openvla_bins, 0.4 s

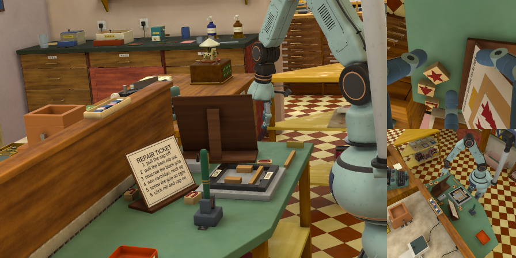R 230 -30 2074, -5 90 43, -61 31 -73, 66, tips 0 -41 147, 36 20 146, -35 20 146. Base. Camera 650, -8 -96 -26

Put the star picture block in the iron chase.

75 148 175 105 53 75 118 128 128 128 128 128 128 128 128 128 128 128 128
